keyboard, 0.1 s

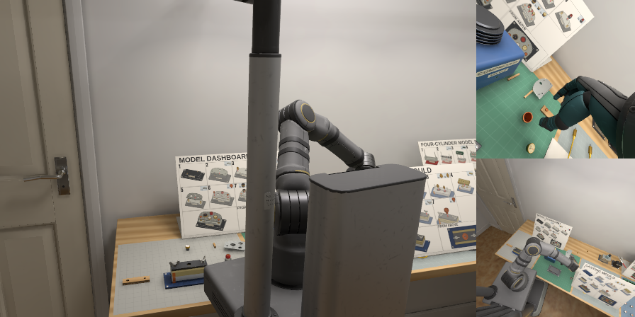R 345 527 1231, -1 100 0, -34 -1 94, 28, tips 13 11 105, 12 67 105, 5 36 62. Base. Camera 1472, 0 27 96, 100 -1 0

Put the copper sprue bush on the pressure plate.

> f17 e1
